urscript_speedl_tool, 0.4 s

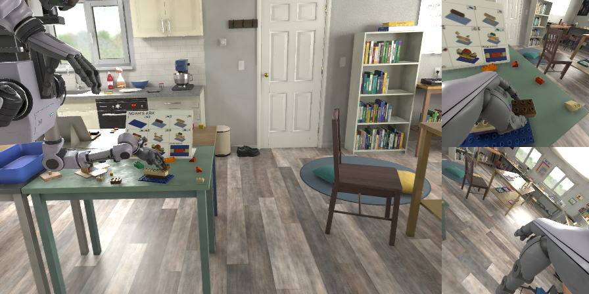R -370 104 802, 0 100 0, 99 0 17, 96, tips 15 -12 123, 26 105 124, 5 106 125, -16 106 122, -40 102 103. L -318 597 1533, 60 78 -20, -20 -10 -98, 16, tips 15 -25 124, 22 -66 125, 5 -45 63, -12 -43 56, -28 -40 51. Base. Camera 668, -1 31 95, 100 3 0

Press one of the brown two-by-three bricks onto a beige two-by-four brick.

speedl(in_tool([0.000, 0.000, 0.000, 0.00, 0.00, 0.00]), a=5) # right
rq_move(0) # right
set_thumb([0.000, 0.000, 0.000]) # right
set_index([0.000, 0.000, 0.000]) # right
set_middle([0.000, 0.000, 0.000]) # right
set_ring([0.000, 0.000, 0.000]) # right
set_little([0.000, 0.000, 0.000]) # right
speedl(in_tool([-0.002, -0.002, 0.002, 0.00, 0.00, 0.00]), a=5) # left
rq_move(254) # left
set_thumb([0.000, 0.000, 0.000]) # left
set_index([0.000, 0.000, 0.000]) # left
set_middle([0.000, 0.000, 0.000]) # left
set_ring([0.000, 0.000, 0.000]) # left
set_little([0.000, 0.000, 0.000]) # left
set_base([0.000, 0.000, 0.000])
